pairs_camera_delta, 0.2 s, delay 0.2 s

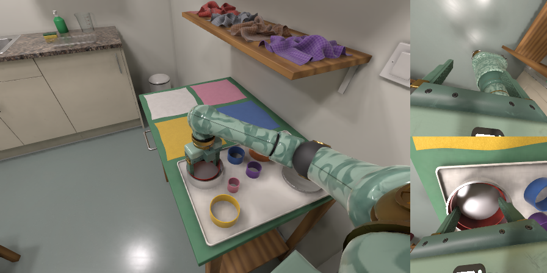R -4 108 662, 0 75 67, 85 -36 39, 86. L -321 338 319, 0 74 68, 84 -37 40, 110. Base. Head -33 42. Camera 1378, 0 -74 -67

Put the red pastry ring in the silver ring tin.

R: position x=+1 y=+3 z=+2 rotation rx=+0.0 ry=-0.2 rz=+0.3 grip=-7 | L: position x=+0 y=-1 z=+0 | base forward=+0 left=+0 turn_left=+0.0
